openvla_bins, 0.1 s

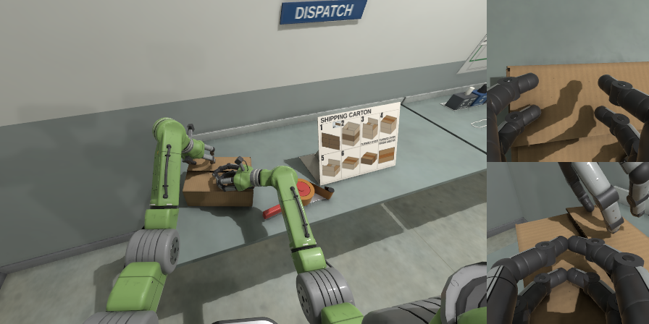R -95 56 731, -87 2 49, 35 -68 65, 0, tips 19 -6 146, 18 7 146, -18 5 145, -18 -8 146. L -165 -16 789, 19 27 95, 98 -4 -18, 58, tips 18 37 147, 18 -37 146, -18 -37 146, -18 37 147. Base. Camera 692, 0 -70 -71

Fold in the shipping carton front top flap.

128 128 128 128 128 128 0 128 128 128 128 128 128 128 128 128 128 128 128 128 129 129 128 128 128 118 128 128 128 128 128 128 128 128 128 128 128 128 128 128 128
